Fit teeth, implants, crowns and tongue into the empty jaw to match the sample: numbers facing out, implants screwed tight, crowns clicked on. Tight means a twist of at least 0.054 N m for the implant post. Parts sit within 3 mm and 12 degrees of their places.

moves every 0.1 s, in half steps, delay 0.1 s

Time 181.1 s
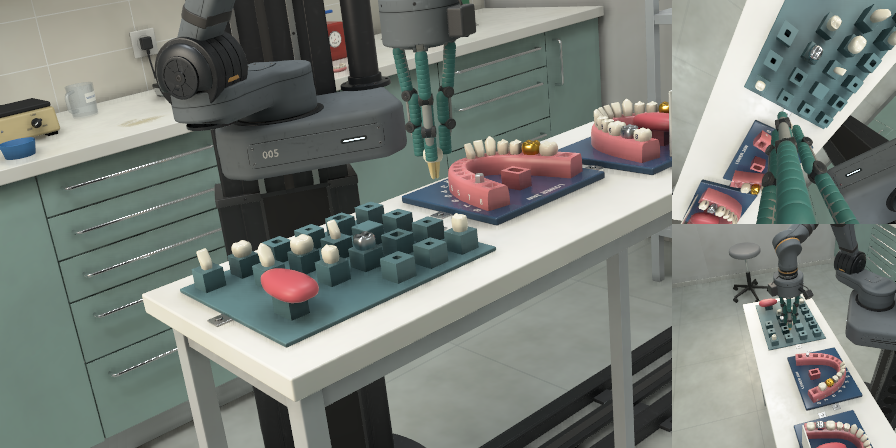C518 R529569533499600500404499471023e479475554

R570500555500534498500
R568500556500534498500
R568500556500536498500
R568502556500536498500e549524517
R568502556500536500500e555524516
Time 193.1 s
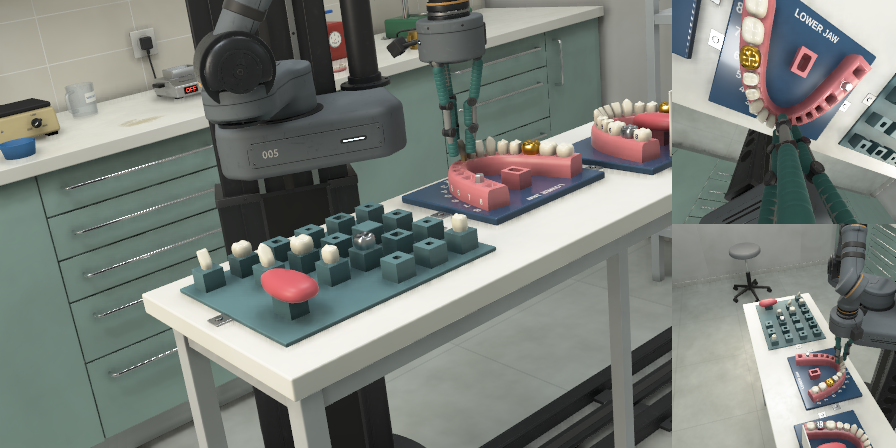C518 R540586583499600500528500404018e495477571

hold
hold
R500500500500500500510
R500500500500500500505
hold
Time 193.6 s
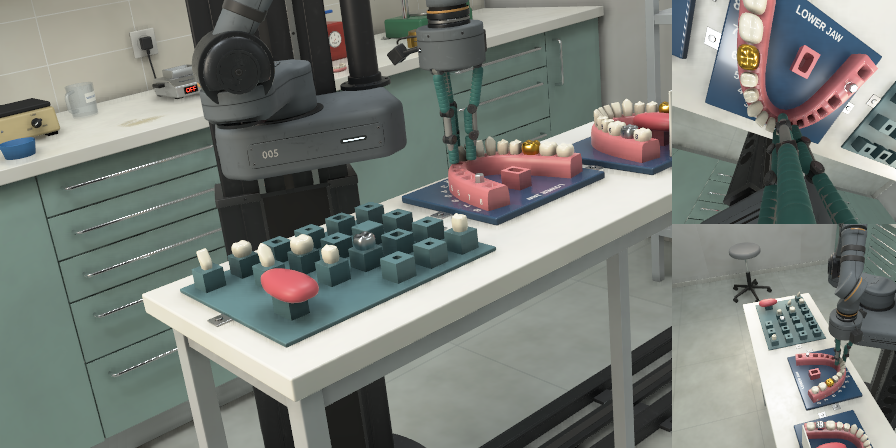C518 R540587583500600500528500404020e495477571

hold
hold
hold
R500480500
R500460498
R494456494
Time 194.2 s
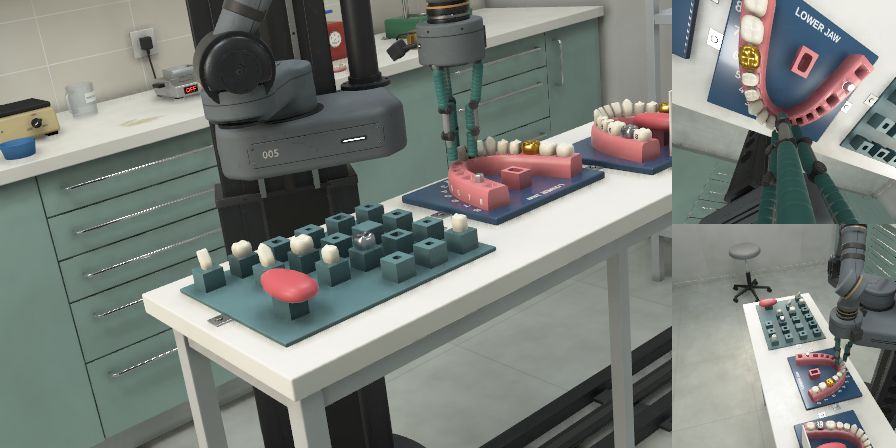C518 R540583583500600500528500404023e493476571

R483464487
R462476471500502500500
R441486452500504500500
R426494441500504502500
R419498435
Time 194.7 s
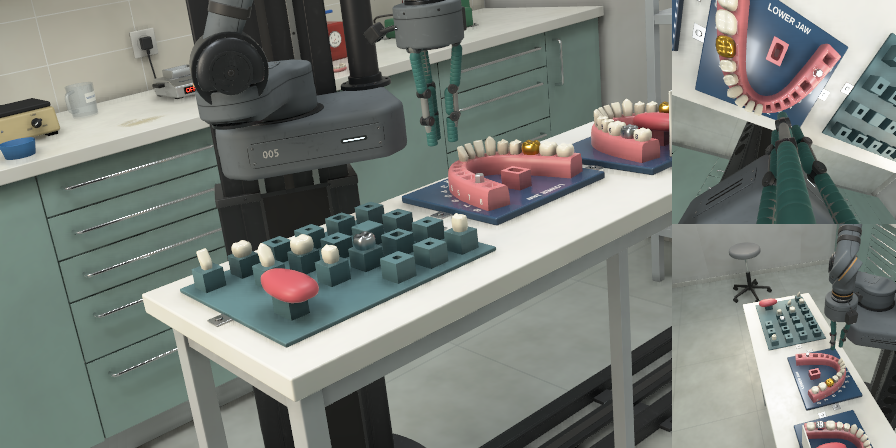C518 R530577575501600501526500403023e483472567

R417500433500504502500
R415500434
R415500434498504502500
R417500435498504502500
R417500433498504502500
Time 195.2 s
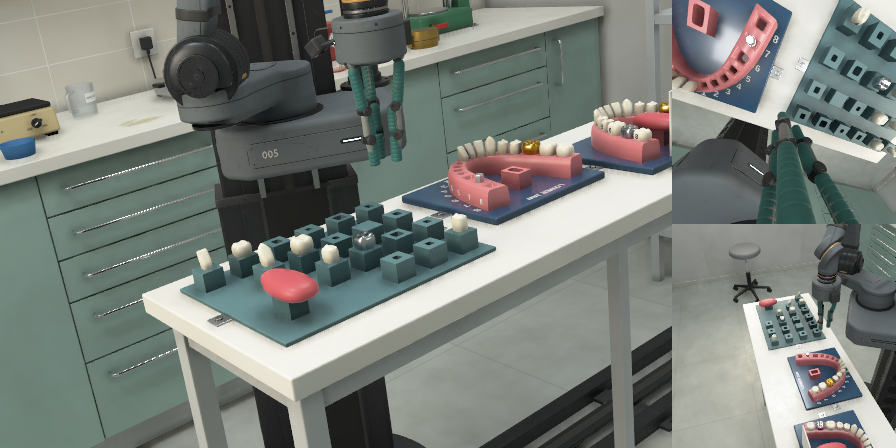C518 R505577555500600501522501403023e459468564

R415500434498504502500
R417500433500504502500
R417500433500504502500
R417500433498504502500
R417500433498504502500
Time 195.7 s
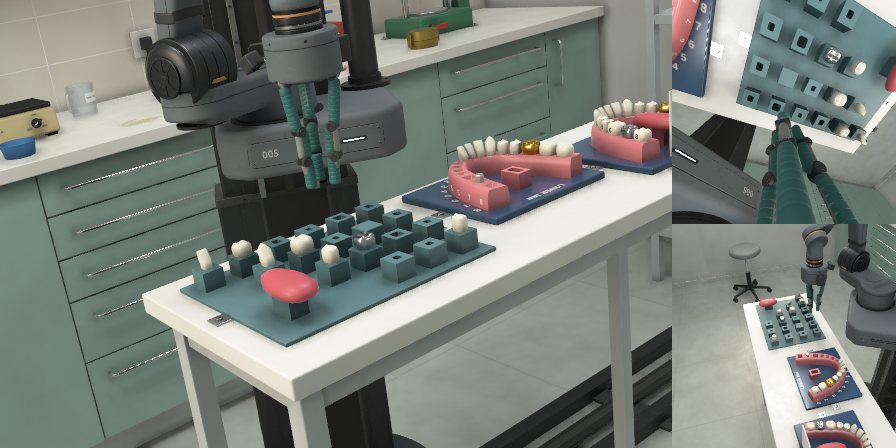C518 R483577537501600501519501402023e447467567

R417498431498504502500
R417500429498504502503
R417502431496504502500
R417502431496504502500
R421502435498504502500e480514467
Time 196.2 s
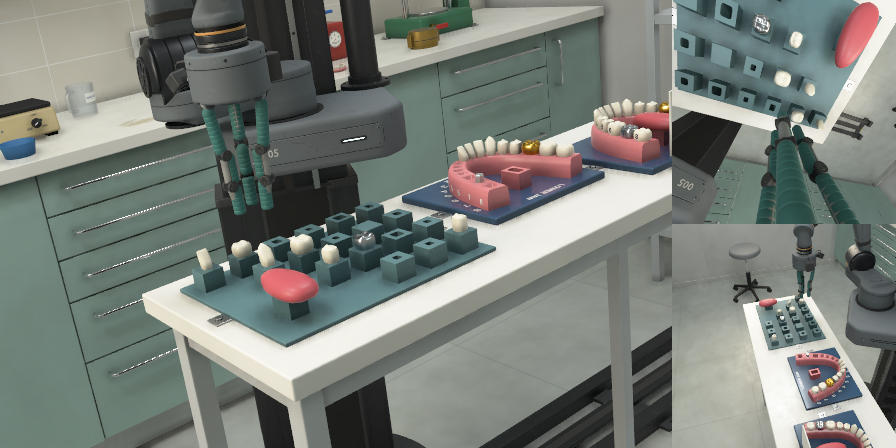C518 R462577521501600501516501401026e443468565

R428506439
R445510454498502502500
R464514466
R483516481
R494514494
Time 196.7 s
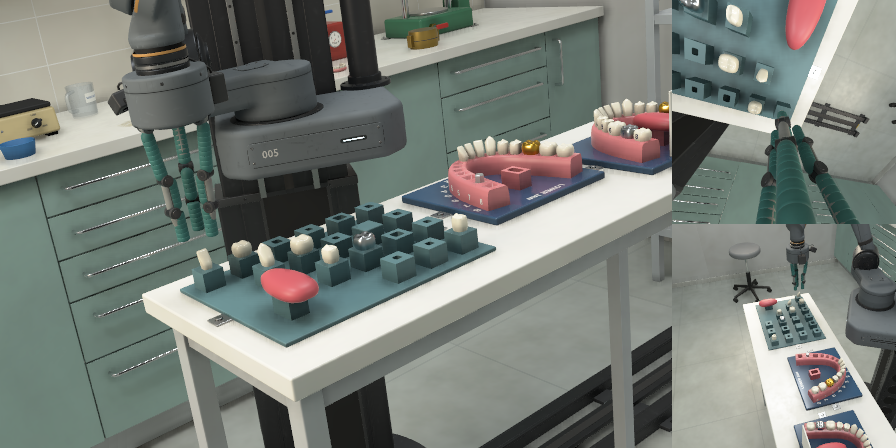C518 R447580508500600501514501401026e439472556

R500510498
R502506500
R502504500
R500502500
hold
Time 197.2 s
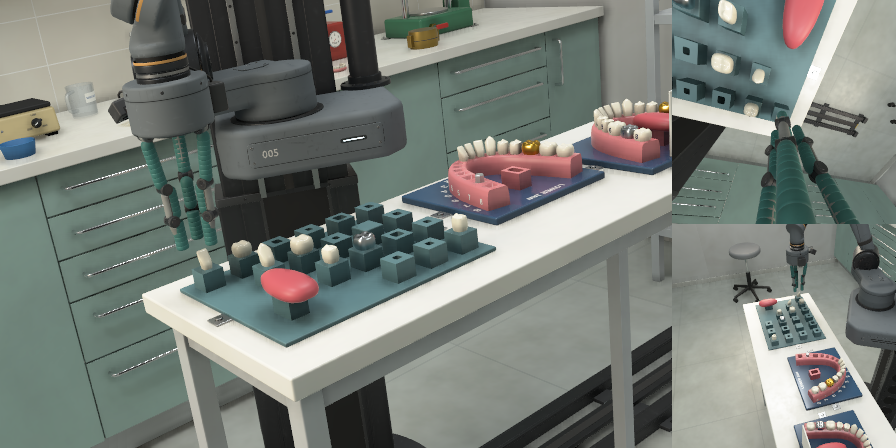C518 R447582508500600500514500401026e439472554

hold
R498520498
R496540498
R496540498
R500528500
R500512502
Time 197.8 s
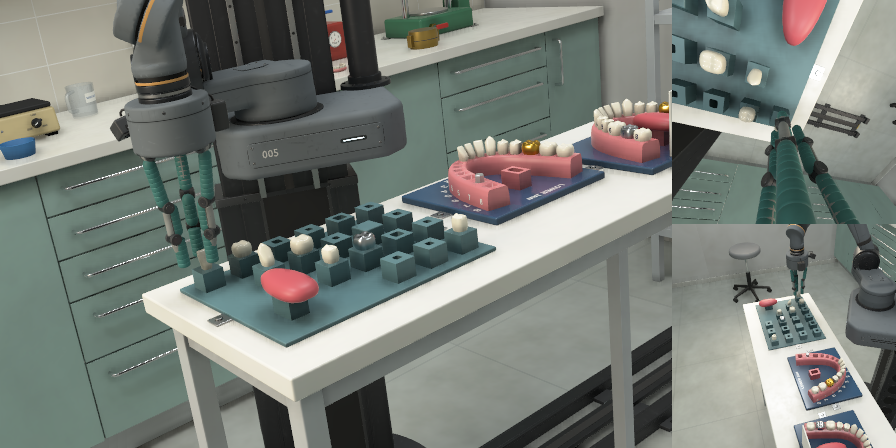C518 R446589508500600501513501401026e440475549

hold
hold
R500500498
R500500498500502500493
R500500500
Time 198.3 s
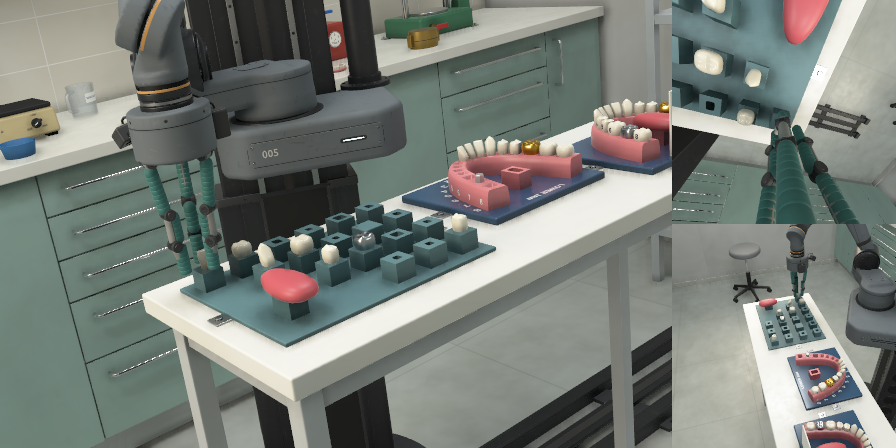C518 R446590508500600500513500401026e440475549

hold
hold
R500496500500498500496
R500478500
R502456500
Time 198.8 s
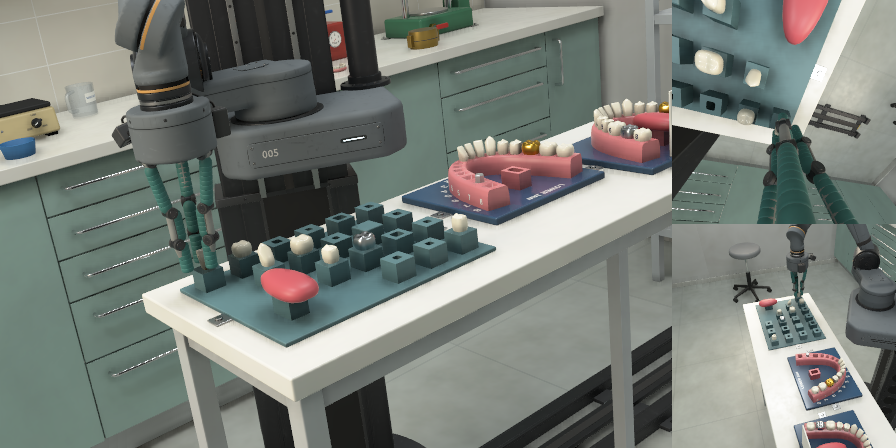C518 R446589508500600501513501401019e440475549

R504436502500498500500
R511426507500494500500
R525436518500492500500
R542454533502490502500
R563476548502490502500
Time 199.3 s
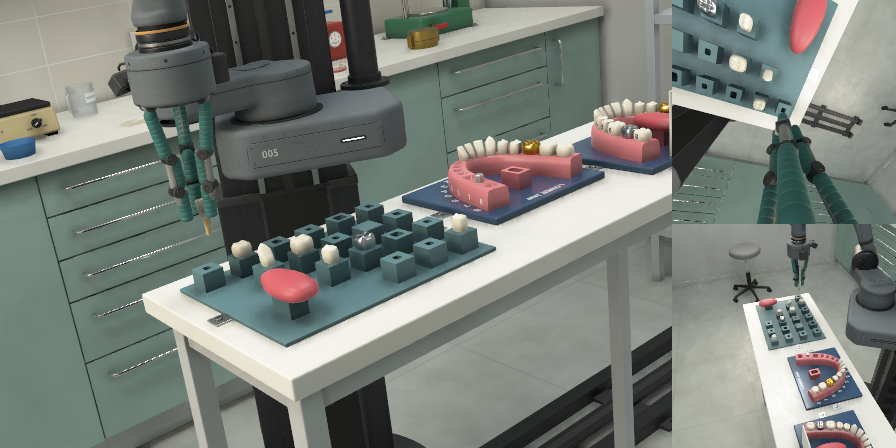C518 R451571512500600499519499402019e440469562

R576492559502490500500
R583498565502490498500
R585500568502488498500
R585502566502488500500
R585502566504490500500
